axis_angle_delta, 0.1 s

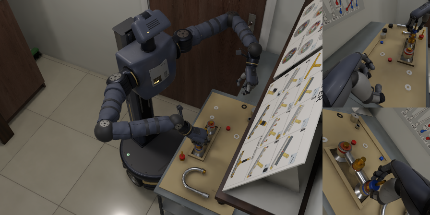R 506 -113 97, 0 0 -100, 69 73 0, 21, tips 15 28 124, 24 64 125, 6 65 125, -9 40 58, -21 39 53. L 456 252 140, -23 -44 -87, -88 47 0, 25, tips 16 -19 106, 16 -75 108, 6 -43 74, -10 -40 66, -21 -39 59. Base. Camera 1143 -833 1556, -49 40 -77, 69 72 -7

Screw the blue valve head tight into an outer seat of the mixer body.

right position: 0.0 -0.1 0.0; rotation: 0.00 0.00 -1.00 19.5; gripper: 0.6; thumb: 0.2 1.1 -0.3; index: -0.2 -0.7 -0.2; middle: 0.0 -0.8 -0.3; ring: 0.0 0.1 -0.1; little: 0.0 0.1 0.0
left position: 0.0 0.0 0.0; gripper: 2.5; thumb: 0.0 0.0 0.0; index: 0.0 0.0 0.0; middle: 0.0 0.0 -0.1; ring: 0.0 0.0 -0.1; little: 0.0 0.0 0.0
base: 0.0 0.0 0.0
